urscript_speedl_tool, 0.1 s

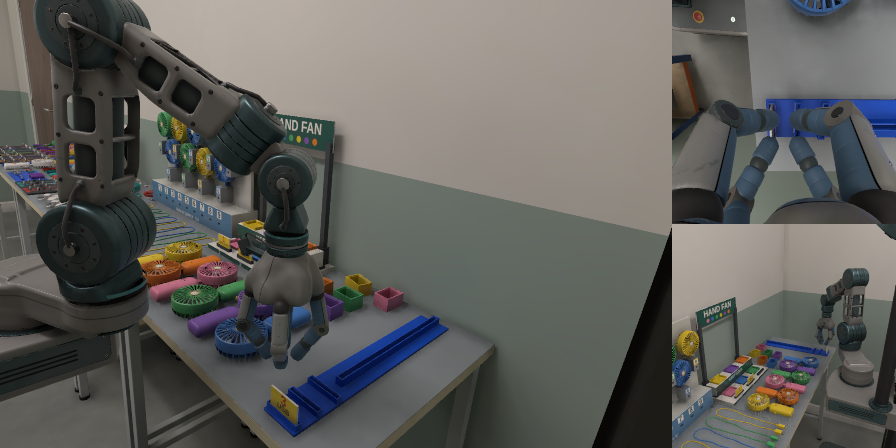R -53 365 529, 0 100 1, 100 0 3, 24, tips 0 -21 157, 21 0 157, 0 22 157, -22 0 157. Base. Camera 464, 2 30 95, 100 -7 0

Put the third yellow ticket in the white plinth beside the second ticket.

speedl(in_tool([-0.075, 0.019, 0.082, 0.00, 0.00, 0.00]), a=5)
rq_move(217)
set_thumb([0.000, 0.000, 0.000])
set_index([0.000, 0.000, 0.000])
set_middle([0.000, 0.000, 0.000])
set_ring([0.000, 0.000, 0.000])
set_base([0.000, 0.000, 0.00])
